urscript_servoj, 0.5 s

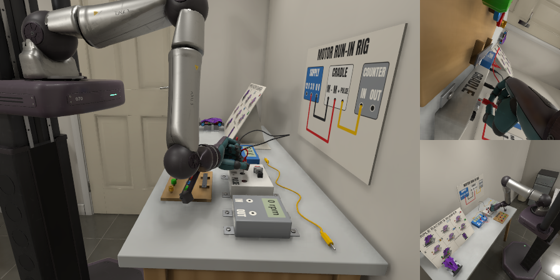R joints -12 80 -23 98 -59 -98 -65, 552 141 73, 84 48 -25, -49 87 4, 0, tips 18 35 105, 19 53 108, 7 45 62, -10 43 56, -22 42 51. Torso joints 782. Base. Camera 628 -470 315, -29 92 -28, 95 30 1
servoj([-0.2104, 1.3911, -0.3985, 1.7043, -1.0351, -1.7026, -1.1322])
rq_move(255)
set_thumb([0.018, 0.035, 0.105])
set_index([0.019, 0.053, 0.108])
set_middle([0.007, 0.045, 0.062])
set_ring([-0.010, 0.043, 0.056])
set_little([-0.022, 0.042, 0.051])
set_torso([0.782])
set_base([0.000, 0.000, 0.0000])

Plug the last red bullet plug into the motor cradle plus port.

servoj([-0.2115, 1.3831, -0.4008, 1.7126, -1.0376, -1.7050, -1.1336])
set_thumb([0.020, 0.048, 0.099])
set_index([0.023, 0.036, 0.094])
set_middle([0.007, 0.044, 0.062])
set_little([-0.021, 0.042, 0.051])
set_base([0.000, 0.000, 0.0001])
